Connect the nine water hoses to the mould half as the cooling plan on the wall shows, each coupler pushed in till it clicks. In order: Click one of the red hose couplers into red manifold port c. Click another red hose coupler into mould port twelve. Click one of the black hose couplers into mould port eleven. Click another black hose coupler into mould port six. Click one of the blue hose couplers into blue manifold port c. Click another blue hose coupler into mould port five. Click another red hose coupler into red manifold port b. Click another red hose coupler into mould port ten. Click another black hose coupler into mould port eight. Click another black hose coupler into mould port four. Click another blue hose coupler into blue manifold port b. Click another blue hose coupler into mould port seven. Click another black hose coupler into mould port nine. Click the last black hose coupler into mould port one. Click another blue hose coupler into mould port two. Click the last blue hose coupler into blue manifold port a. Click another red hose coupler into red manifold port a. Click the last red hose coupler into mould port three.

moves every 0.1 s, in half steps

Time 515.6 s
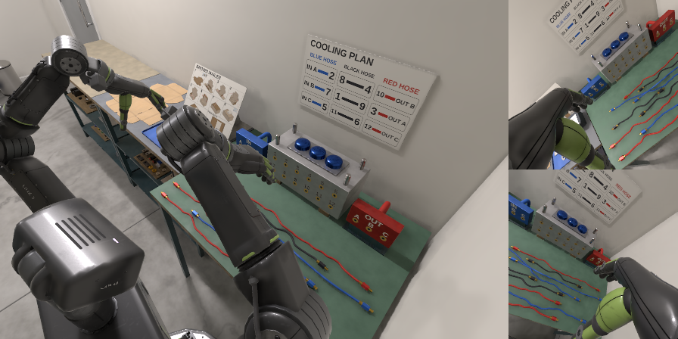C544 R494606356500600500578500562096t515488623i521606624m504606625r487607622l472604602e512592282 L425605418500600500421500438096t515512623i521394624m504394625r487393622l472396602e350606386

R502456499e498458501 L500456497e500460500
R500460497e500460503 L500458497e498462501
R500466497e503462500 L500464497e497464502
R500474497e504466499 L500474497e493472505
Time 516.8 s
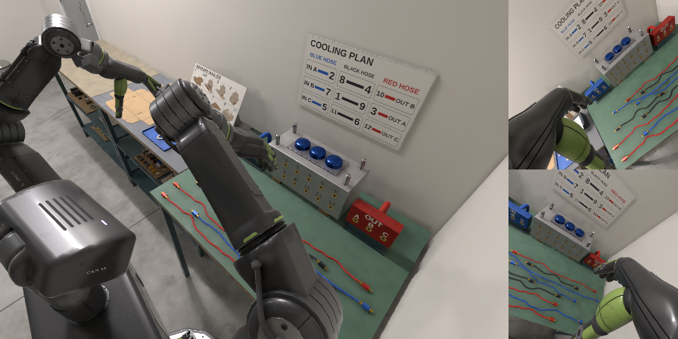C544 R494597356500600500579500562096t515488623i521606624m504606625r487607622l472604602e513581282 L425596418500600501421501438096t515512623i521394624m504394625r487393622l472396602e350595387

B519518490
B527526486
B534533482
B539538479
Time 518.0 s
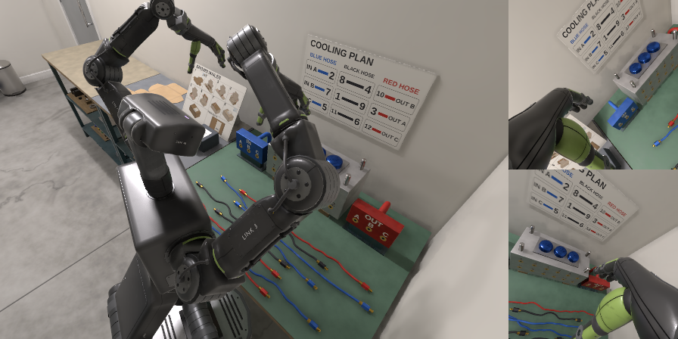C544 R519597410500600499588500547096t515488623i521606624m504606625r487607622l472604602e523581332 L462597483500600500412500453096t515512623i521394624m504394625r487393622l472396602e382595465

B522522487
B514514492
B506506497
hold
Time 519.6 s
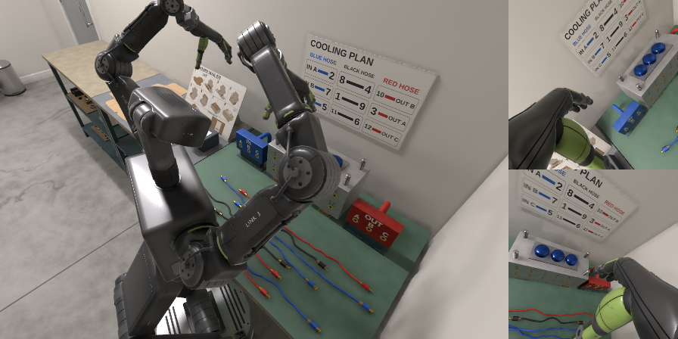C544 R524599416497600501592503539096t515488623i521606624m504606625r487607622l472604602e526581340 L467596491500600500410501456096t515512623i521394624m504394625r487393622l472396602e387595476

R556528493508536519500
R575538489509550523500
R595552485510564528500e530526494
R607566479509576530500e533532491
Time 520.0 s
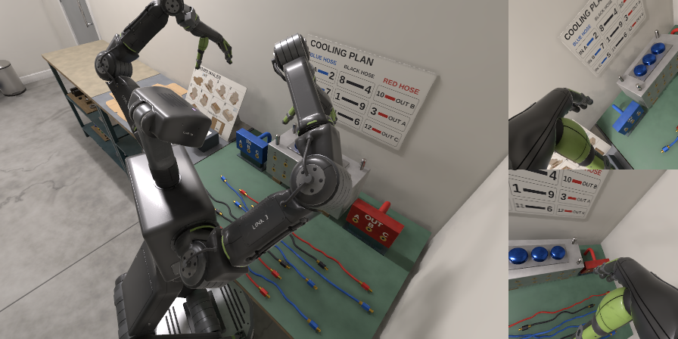C544 R541608414481597512598519499096t515488623i521606624m504606625r487607622l472604602e531586339 L467596491500600500410500456096t515512623i521394624m504394625r487393622l472396602e387595476

R615580468508586529500e538540491
R621594457504594527500e541546488
R622606441500600524500e540548487
R619616426497606520500e540552484
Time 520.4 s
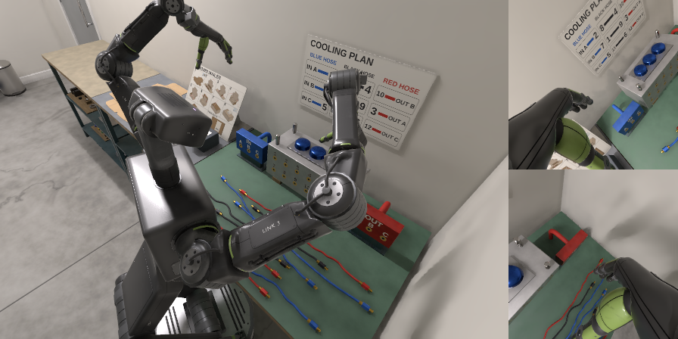C544 R564627407476593528575536445096t515488623i521606624m504606625r487607622l472604602e540596336 L467596491500600500410500456096t515512623i521394624m504394625r487393622l472396602e387595476

R612622412491608516500e537556484
R598624402486606512500e535556483
R582622394479600508500e530554484
R567614387475594503500e527552483
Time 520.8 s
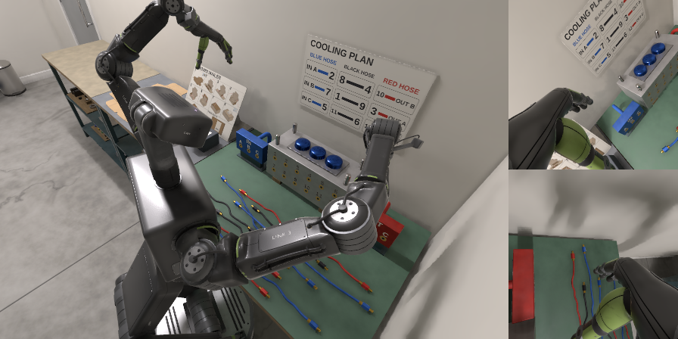C544 R588657384494595530501530405096t515488623i521606624m504606625r487607622l472604602e548608332 L467596491500600500410500456096t515512623i521394624m504394625r487393622l472396602e387596476

R551602388473586500500e522548482
R536590394472576498500e517546483
R524574405473564497500e514538485
R514558419476550497500e509530489
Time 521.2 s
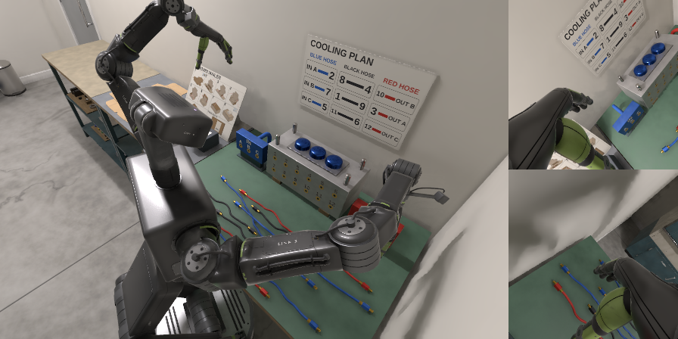C544 R596674364506599512455514412096t515488623i521606624m504606625r487607622l472604602e552618328 L467596491500600500410500456096t515512623i521394624m504394625r487393622l472396602e387596476

R506540439480538497500
R502524462488524496500
R501510480494510499500
hold
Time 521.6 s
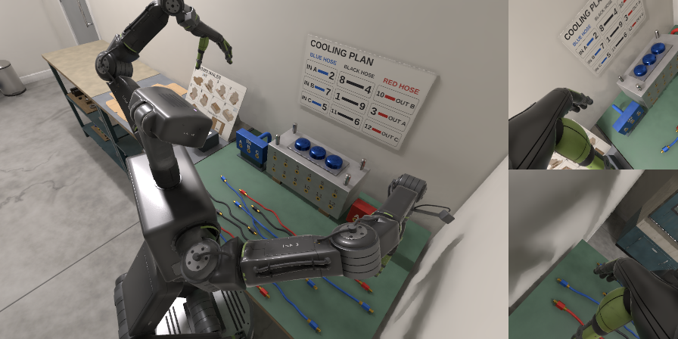C544 R597681354509600501439506421096t515488623i521606624m504606625r487607622l472604602e553621326 L467596491500600500410500456096t515512623i521394624m504394625r487393622l472396602e387596476

R499498498500500500500
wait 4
R498496497
hold
R498498497
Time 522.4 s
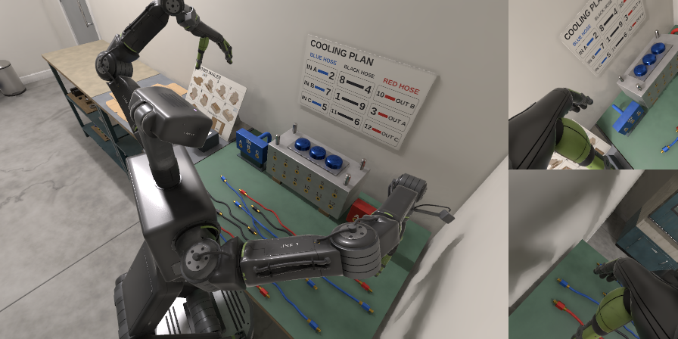C544 R597680354509600501439506421096t515488623i521606624m504606625r487607622l472604602e553621326 L467596491500600500410500456096t515512623i521394624m504394625r487393622l472396602e387596476

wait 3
Ri501500500r500492501l500499501
Ri502500500m501500500r500462496l502480507
Rm502500500r502437471l505448498
Ri502500500m502500500r502445450l507437471
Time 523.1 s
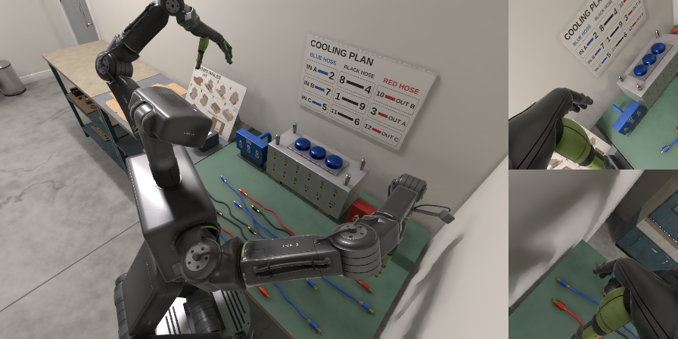C544 R597680354509600501439506421096t515488623i522605624m504606625r487582621l473593607e553621326 L467596491500600500410500456096t515512623i521394624m504394625r487393622l472396602e387596476

Rr502472451l505457452
Rr501495472
Rl500500481
Rr500501497
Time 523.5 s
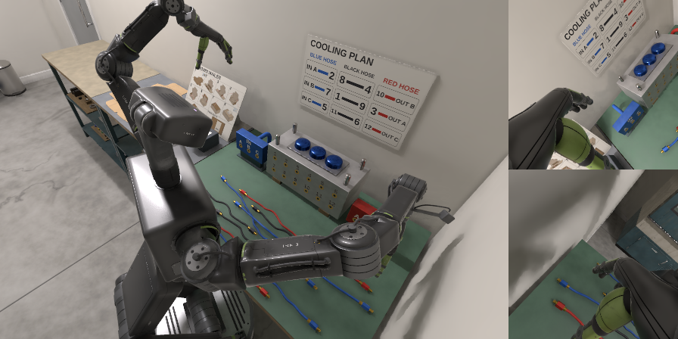C544 R597680354509600501439506421096t515488623i524605624m506606625r490540568l478539562e553621326 L467596491500600500410500456096t515512623i521394624m504394625r487393622l472396602e387596476

Rr500500498 L499498498
L503500505503496498500
L513502515509488491500
L521504527516480484500e488502489
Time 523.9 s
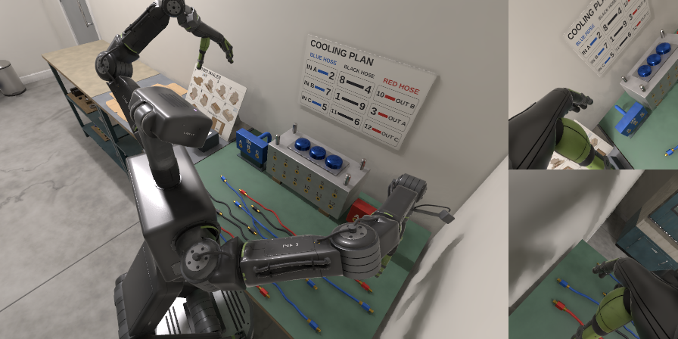C544 R597680354509600501439506421096t515488623i524605624m506606625r490540566l478538560e553621326 L469597493503600503412504452096t515512623i521394624m504394625r487393622l472396602e387596476

L527506535521476478500e481500484
L530504543525476473500e477502482
L533502543529478468500e476506483
L534502537531484464500e473508480
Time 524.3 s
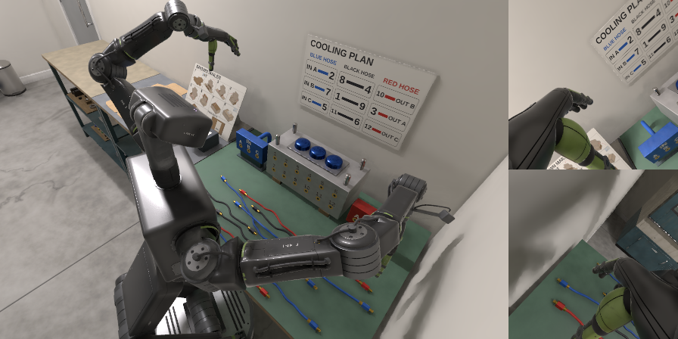C544 R597680354509600501439506421096t515488623i524605624m506606625r490540566l478538560e553621326 L475598501517597519423525442096t515512623i521394624m504394625r487393622l472396602e382596472

L534500525532492463500e471510479
L533502509531502464500e471512479
L529506489527510466500e471514479
L526510474524518471500e472516481
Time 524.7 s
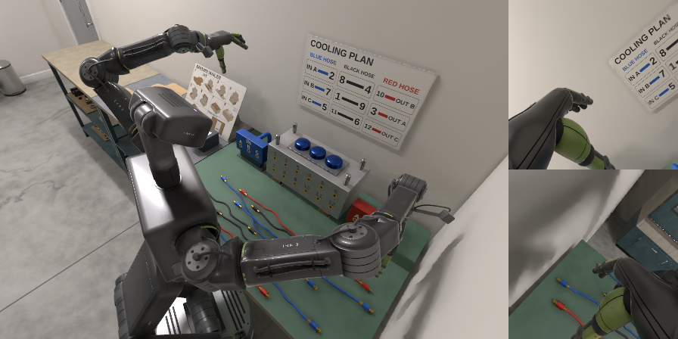C544 R597680354509600501439506421096t515488623i524605624m506606625r490540566l478538560e553621326 L484598507541582540436557448096t515512623i521394624m504394625r487393622l472396602e376599467

L524516461517522476500e476514483
L519520457512524482500e480512485
L513518459506522488500e485510489
L509514467504516492500e490508492
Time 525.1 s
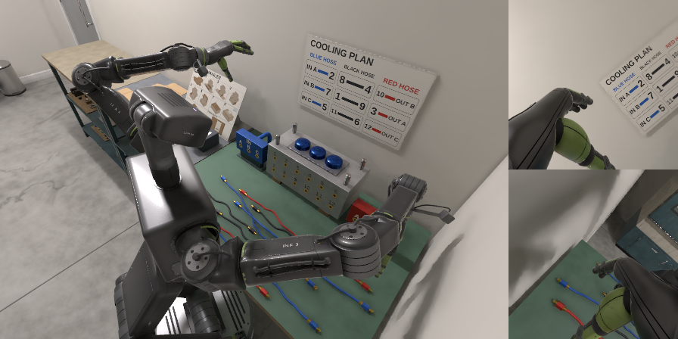C544 R597680354509600501439506421096t515488623i524605624m506606625r490540566l478538560e553621326 L490602498561569540439573467096t515512623i521394624m504394625r487393622l472396602e371601464

L505508479501510494500e495504496
Le499502498
hold
hold
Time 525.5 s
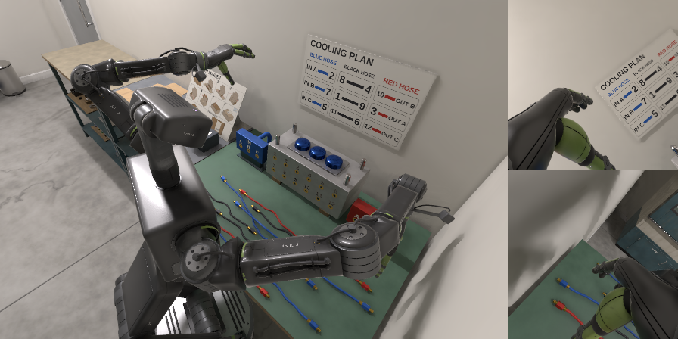C544 R597681354509600501439506421096t515488623i524605624m506606625r490540566l478538560e553621326 L491603495564567537440574470096t515512623i521394624m504394625r487393622l472396602e370602463

hold
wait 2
L495496496
hold
hold
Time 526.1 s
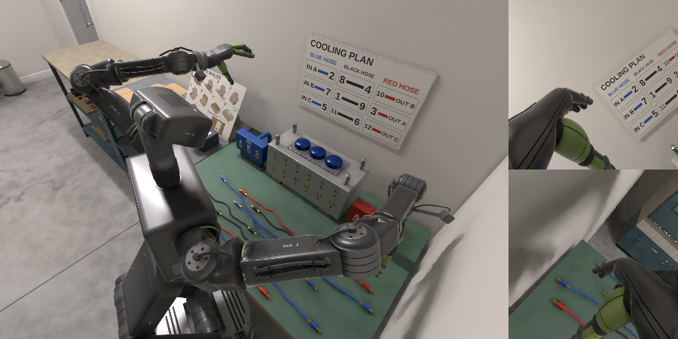C544 R597680354509600501439506421096t515488623i524605624m506606625r490540566l478538560e553621326 L491603495564567537440574470096t515512623i521394624m504394625r487393622l472396602e370602463

hold
hold
L499496498
L500494500500502497500
L501492502503506493500
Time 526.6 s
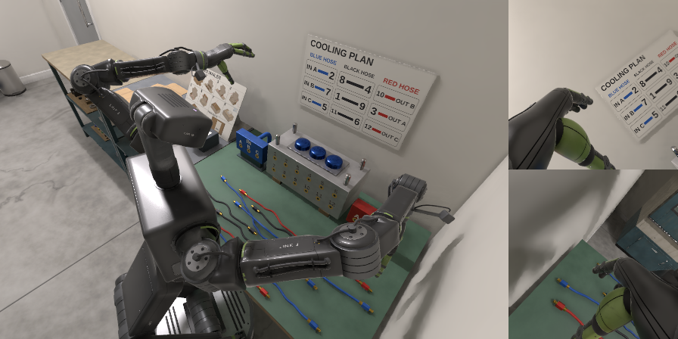C544 R597680354509600501439506421096t515488623i524605624m506606625r490540566l478538560e553621326 L491603495565567537440575471096t515512623i521394624m504394625r487393622l472396602e370602463

L502490506502508489500
L504488509502512486500e498528526
L507486510503516480500e499536530
L510486508504520478500e503546539
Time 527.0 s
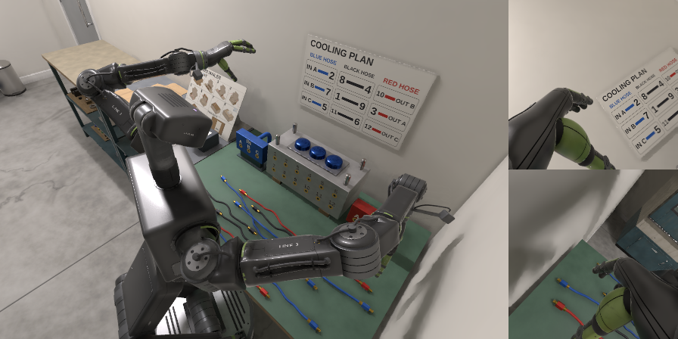C544 R597680354509600501439506421096t515488623i524605624m506606625r490540566l478538560e553621326 L493600497576557531447582479096t515512623i521394624m504394625r487393622l472396602e370609469

L515488504506526477500
L520490501508530477500
L524496493512532475500
L531504481513536474500
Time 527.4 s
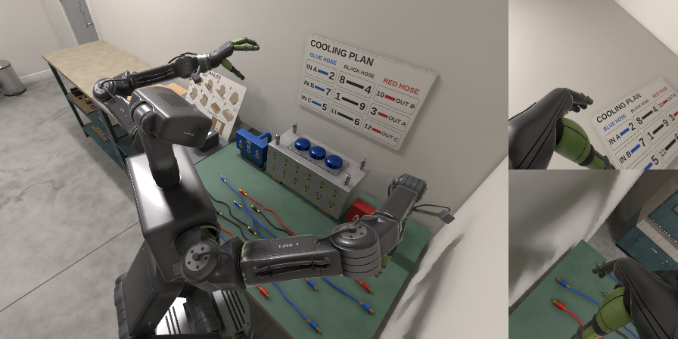C544 R597680354509600501439506421096t515488623i524605624m506606625r490540566l478538560e553621326 L499598496590540515460592495096t515512623i521394624m504394625r487393622l472396602e373622480

L539510465516542477500
L545518449519546479500e559556559
L551530430523552481500e575564565
L553540409527556483500e585556562
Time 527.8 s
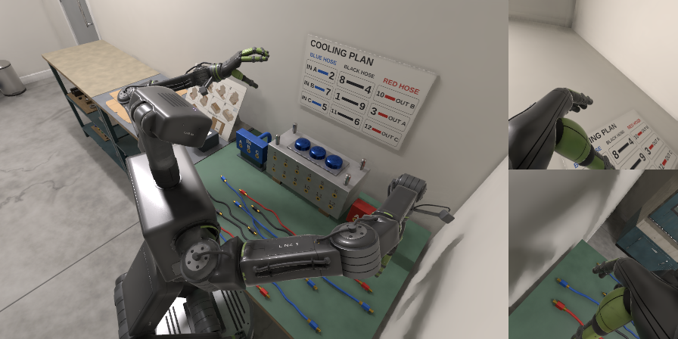C544 R597680354509600501439506421096t515488623i524605624m506606625r490540566l478538560e553621326 L509603483596526485478595522096t515512623i521394624m504394625r487393622l472396602e385635493

L552552393531560488500
Re500500503 L546562377536564492500e604532547
L538574366541566496500e612522541
Re498498501 L525584358547568497500e617506531
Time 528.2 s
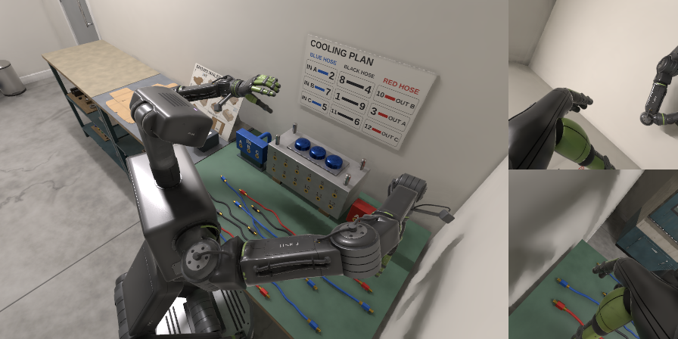C544 R597680355509600501439506421096t515488623i524605624m506606625r490540566l478538560e553621326 L518618455581530450502585553096t515512623i521394624m504394625r487393622l472396602e407643503

Re498500501 L512602364551570503500e617494521
L497610377558568506500e617482511
L485618398560566509500e613472501
L475620422562564512500e609460492
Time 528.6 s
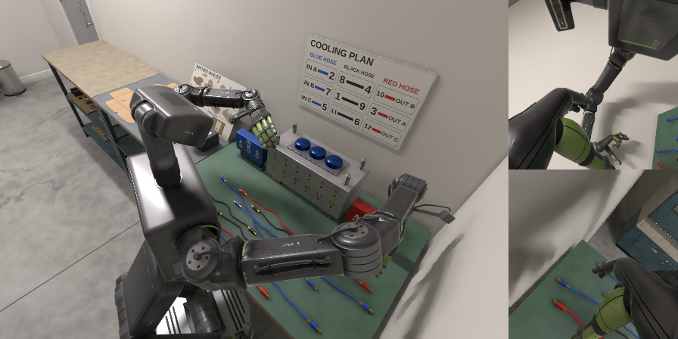C544 R597680354509600501439506421096t515488623i524605624m506606625r490540566l478538560e553620326 L516644430549559435532557576096t515512623i521394624m504394625r487393622l472396602e431639506

L470618450565560513500e597454485
L470608477566556515500e590450478
L470594502565550516500e585452472
L473580521563544517500e570450471
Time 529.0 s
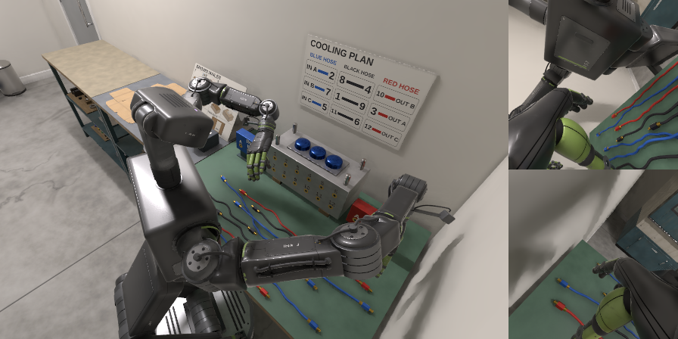C544 R597681354509600501439506421096t515488623i524605624m506606625r490540566l478538560e553620326 L509669428518589459559523577096t515512623i521394624m504394625r487393622l472396602e451629501

L476564536559536515500e560450468
L481548543555530513500e553458468
L487534544550526512500e544462469
L490522541541520510500e537468472
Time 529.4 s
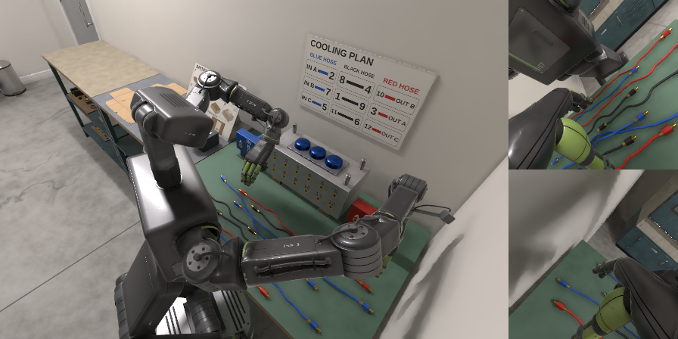C544 R597681354509600501439506421096t515488623i524605624m506606625r490540566l478538560e553620326 L505679439504600494574501567096t515512623i521394624m504394625r487393622l472396602e461620495

L492512535533514509500e526474477
L494504526523510506500
L497500517514506502500
hold
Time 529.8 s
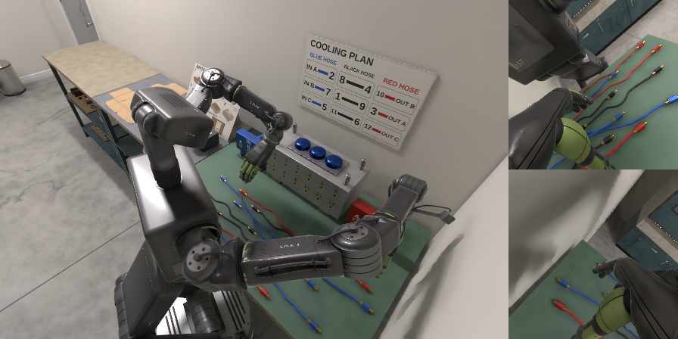C544 R597681354509600501439506421096t515488623i524605624m506606625r490540566l478538560e553620326 L505680445501600509578494562096t515512623i521394624m504394625r487393622l472396602e465616491

hold
L497500500500500500500
hold
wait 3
Li501500500r500507501l500501501
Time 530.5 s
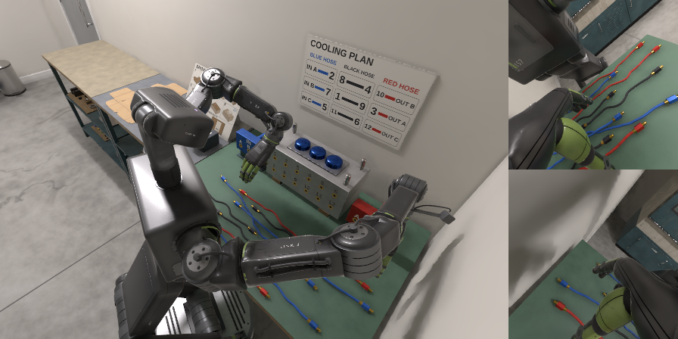C544 R597681354509600501439506421096t515488623i524605624m506606625r490540566l478538560e553620326 L505681445500600509578494562096t515512623i521394624m504394625r487393622l472396602e465616491

Li502500500m501500500r500533498l502518507
Lm502500500r502562474l505549500
Li502500500r502556453l507563474
Lr503532451l505545454
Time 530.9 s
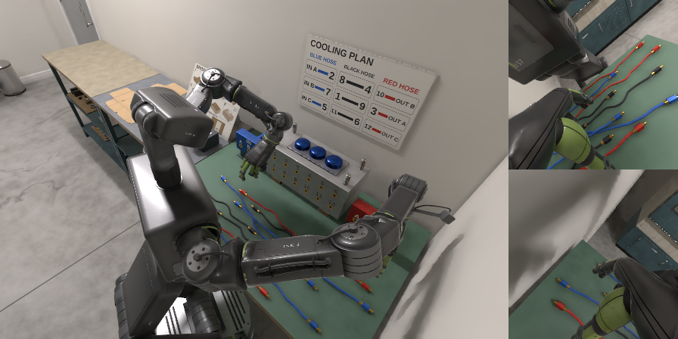C544 R597681354509600501439506421096t515488623i524605624m506606625r490540566l478538560e553620326 L505681445500600509578494562096t515512623i523394624m506394625r489453599l476444603e465616491

Lr502508471l503517458
Lr500501490
Ll501500496
R497504500t500510501i500486501m500489500 L497506500t500490501i500514501m500511500r500499496l500500498
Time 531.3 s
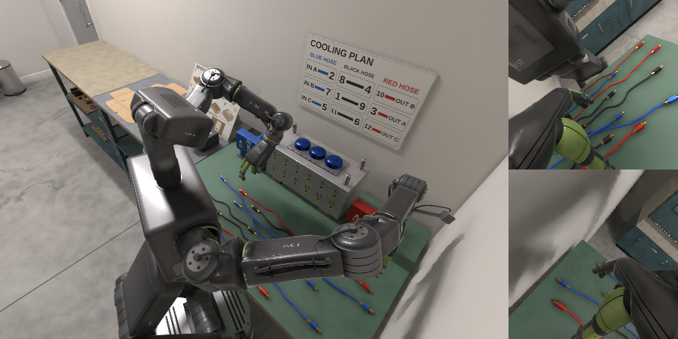C544 R597681354509600501439506421096t515488623i524605624m506606625r490540566l478538560e553620326 L505681445500600509578494562096t515512623i524395624m506394625r490461570l479461561e465616491

R497518500t500512501i500485501m500488500 L497524500t500488501i500515501m500512500
R496536498t500513501i500487500m500488500 L497546500t500487501i500513500m500512500l500499498
R496550498t500512500i500489500m500488500 L497566500t500488500i500511500m500512500
R497562500t500513500i500488500m500488500 L498580501t500487500i500512500m500512500
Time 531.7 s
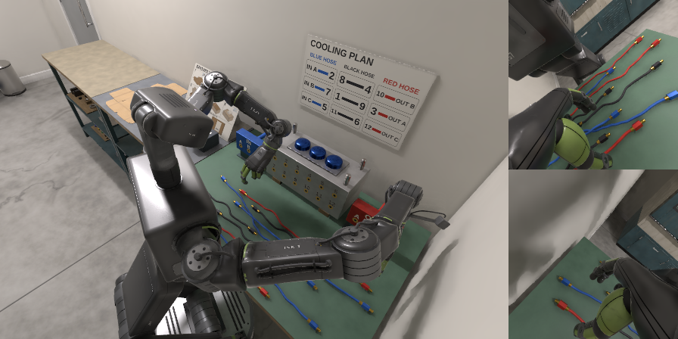C544 R597688354509600501439506421073t515502624i524588625m506592625r490540566l478538560e553624325 L505690445500600509578494562073t515498624i524412625m506408625r490460566l479461560e467620492

R497574500t500512500i500488500m500488500 L497588502t500488500i500512500m500512500
R497578500499500498500t500512500i500488500m500488500 L497586502502500499500t500488500i500512500m500512500
R497574500t500511500i500490500m500488500 L497574500t500489500i500511500m500512500e519534496
R497564500t500510500i500495500m500489500 L497558500t500490500i500505500m500511500e515522494
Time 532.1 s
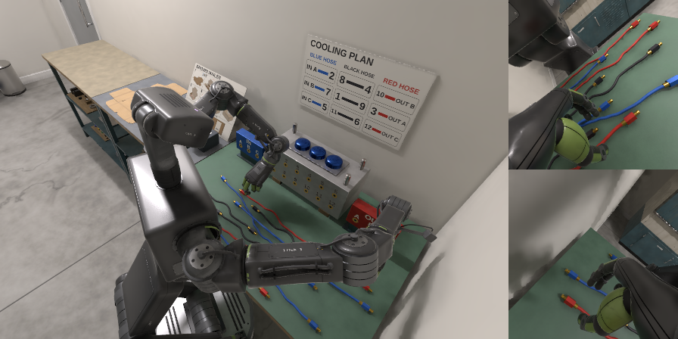C544 R597705354509600500439506421042t515517624i524573626m506576625r490540566l478538560e555632327 L505708445500600510578494562042t515483624i524427626m506424625r490460566l479461560e471629492

R496554498t500504500i500496500m500495500 L497542500t500496500i500504500m500505500e510522498
R496542498t500503500m500497500 L496526501t500497500m500503500e506516498
R497528500t500500499 Lt500500499e505504497
R497520500t500507499i499496499m500495499r500500498l501501498 Lt500493499i499504499m500504499r500500499l500500499
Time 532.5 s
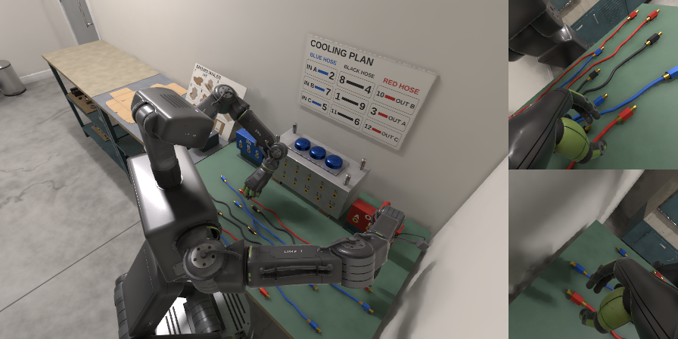C544 R596715354509600500439506421032t515522624i524569626m506570625r490540566l478538560e556638328 L504715446500600510578494562032t515478624i524431626m506430625r490460566l479461560e472632491

R497504500t500502500i500499500m500499500r500500499l501501499 Lt500498500i500501500m500501500r500500499l501500500
R497500500t500506499i500497499m500497499r500500499l501501499 Lt500494499i500503499m500503499r500500499l500500499
Rt500498500i500502500m500502500r500500501l500500501 Lt500502500i500498500m501499500r500500501l500500501
Ri500502500 Li500498500
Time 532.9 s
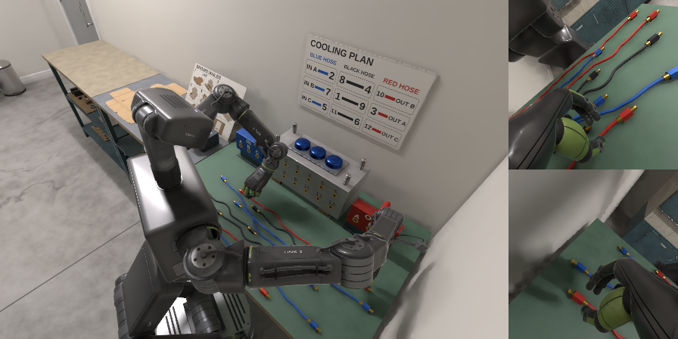C544 R597716354509600500439506421026t515526624i524568625m506568625r490540566l479539559e556638328 L504715446501600510578493562026t515474623i523433625m506432625r490460566l479461559e472632491

Rt500497501 Lt500503501
hold
R496496501 L498500501
hold
hold
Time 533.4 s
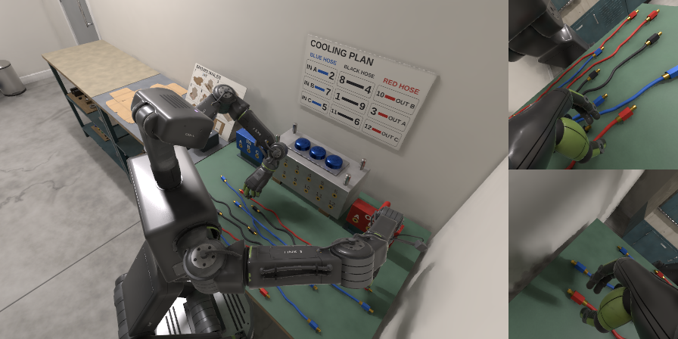C544 R596716354509600500439506421030t515524624i524569625m506569625r490540566l479539560e556638328 L505715446501600510578493562030t515476624i524431625m507431625r490460567l478461560e472632491

hold
R497510492500496500500
R497522485500492500500
R498534487
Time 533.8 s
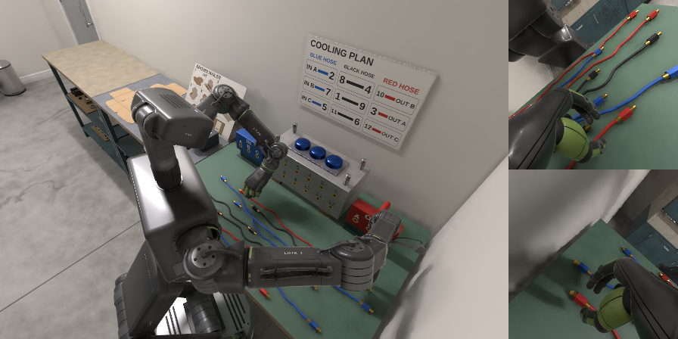C544 R596719352509600501442506419030t515524624i524569625m506569625r490540566l479539560e556639327 L505715446501600510578493562030t515476624i524431625m507431625r490460567l478461560e472632491

R498538494
R497534500
R498524501
R498510501
